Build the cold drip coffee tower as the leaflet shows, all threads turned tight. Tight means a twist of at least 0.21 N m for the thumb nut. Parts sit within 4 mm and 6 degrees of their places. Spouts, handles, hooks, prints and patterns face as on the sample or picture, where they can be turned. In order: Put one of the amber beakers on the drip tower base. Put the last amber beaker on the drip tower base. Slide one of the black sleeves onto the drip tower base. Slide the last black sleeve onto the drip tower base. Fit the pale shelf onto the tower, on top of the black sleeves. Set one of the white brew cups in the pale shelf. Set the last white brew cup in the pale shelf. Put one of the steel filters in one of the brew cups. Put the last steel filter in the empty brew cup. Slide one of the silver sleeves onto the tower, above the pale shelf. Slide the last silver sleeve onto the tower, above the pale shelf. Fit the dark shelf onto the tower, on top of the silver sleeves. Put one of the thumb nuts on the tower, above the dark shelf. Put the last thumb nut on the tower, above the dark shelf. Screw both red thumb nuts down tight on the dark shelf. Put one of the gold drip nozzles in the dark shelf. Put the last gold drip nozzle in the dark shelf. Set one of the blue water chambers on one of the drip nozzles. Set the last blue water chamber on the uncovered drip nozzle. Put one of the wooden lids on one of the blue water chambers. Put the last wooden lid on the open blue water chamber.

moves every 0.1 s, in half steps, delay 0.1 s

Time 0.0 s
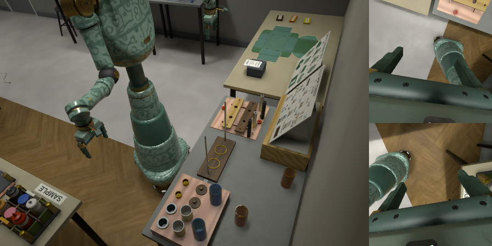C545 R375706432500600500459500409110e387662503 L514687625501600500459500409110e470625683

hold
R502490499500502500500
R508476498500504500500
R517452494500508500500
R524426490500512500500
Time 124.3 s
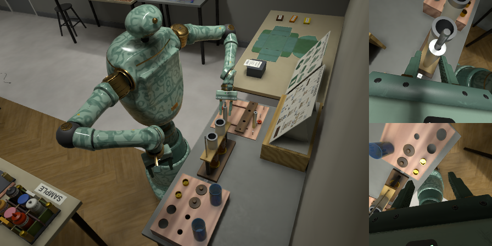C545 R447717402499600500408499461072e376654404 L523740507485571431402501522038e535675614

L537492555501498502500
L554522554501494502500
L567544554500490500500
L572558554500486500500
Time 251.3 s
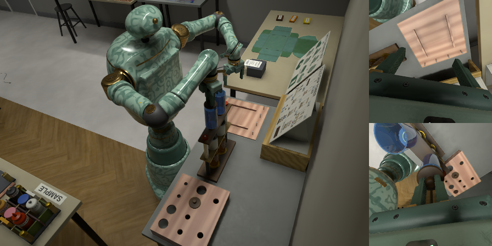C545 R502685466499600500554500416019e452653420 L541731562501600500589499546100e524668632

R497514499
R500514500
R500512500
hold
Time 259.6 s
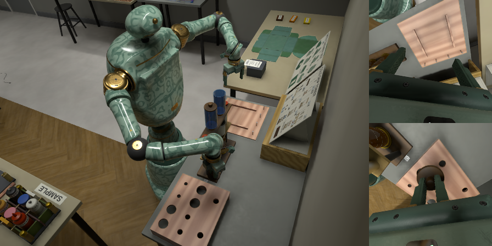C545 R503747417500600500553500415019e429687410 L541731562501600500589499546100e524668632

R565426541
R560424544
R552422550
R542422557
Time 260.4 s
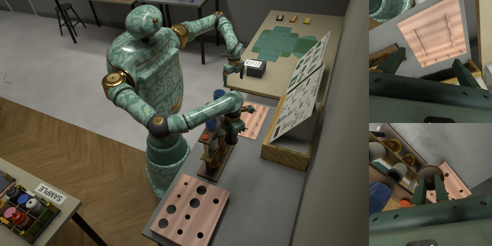C545 R523711443500600499553499415019e454666422 L541731562501600500589499546100e524668632

R488426578
R484428580
R484428580
R484428580
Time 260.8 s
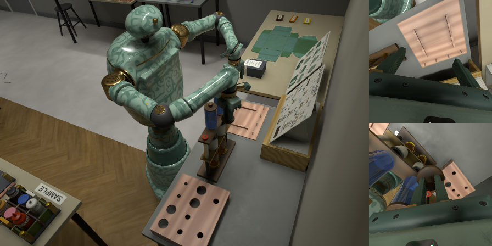C545 R520697458500600499553499415019e457660425 L541731562501600500589499546100e524668632

R484430580
R482432581
R483438582
R484452580
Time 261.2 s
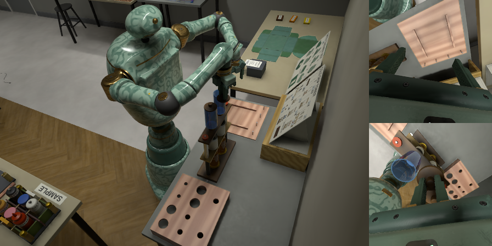C545 R517682476500600499553499415019e462650432 L541731562501600500589499546100e524668632

R486484565
R489516546
R494534523
R497534508500498500500
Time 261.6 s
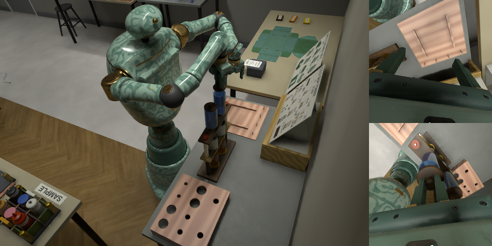C545 R514680489500600499553500415019e467648439 L541731562501600500589499546100e524668632

R499520503
R500506500
hold
hold
hold
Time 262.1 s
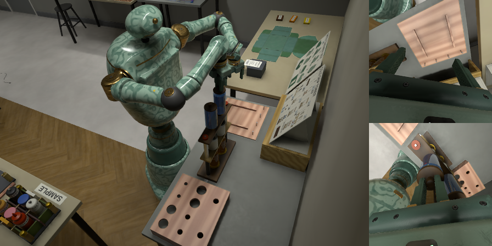C545 R514684489500600499554499416019e467651439 L541731562501600500589499546100e524668632

hold
R498508501
R498518501501500502500
R499518498
R499512498
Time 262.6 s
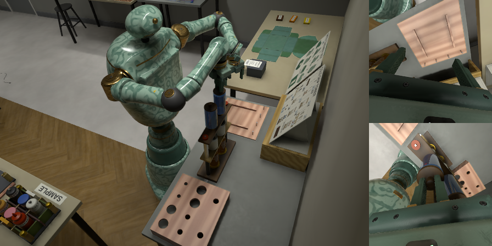C545 R514687489499600500554500416019e467653438 L541731562501600500589499546100e524668632

R498506501
R498502501
hold
hold
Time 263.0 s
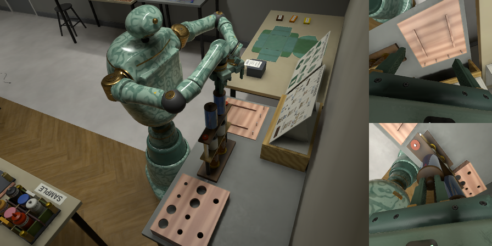C545 R514688489499600500554500416019e467654438 L541731562501600500589499546100e524668632

R500500500500500500516
hold
R498498501
hold
R498492501
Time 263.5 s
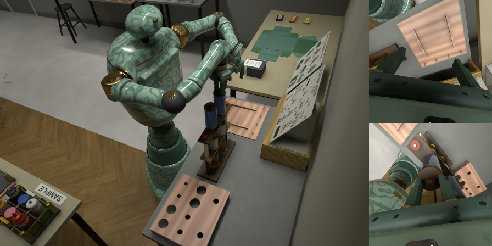C545 R514688489499600500554500416035e467654438 L541731562501600500589499546100e524668632

R500478500
R494466492500498500500
R485458479500494500500
R470460454500486500540e473478464
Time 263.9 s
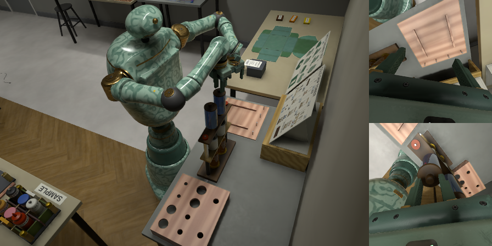C545 R513683488499600500555500417035e466649437 L541731562501600500589499546100e524668632

R457470428500478500540
R448480414500474500540
R444486410498470501525
R444488410498468501500
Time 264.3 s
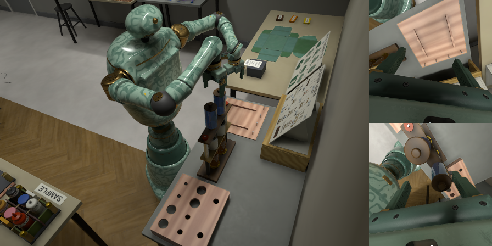C545 R505677474499600500566500425091e458647427 L541731562501600500589499546100e524668632

R444490410501468502500
R443490408501470502500
R444490407498470501500
R445492409498468501500
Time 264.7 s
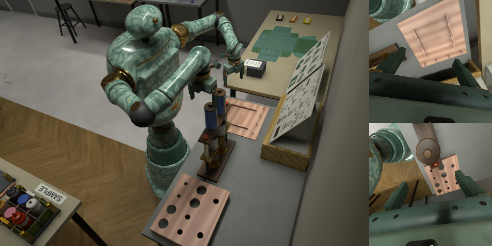C545 R493675455499600500582500443100e440644413 L541731562500600500589499546100e524668632

R444494410499468503500
R445500413498472501500
R451508420500478500500
R462516438500484500500
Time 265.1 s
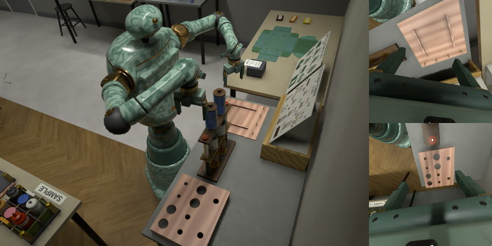C545 R481674435499600499593500463100e420642405 L541731562501600500589499546100e524668632

R479522468498492501500
R493520490
R499510498
hold
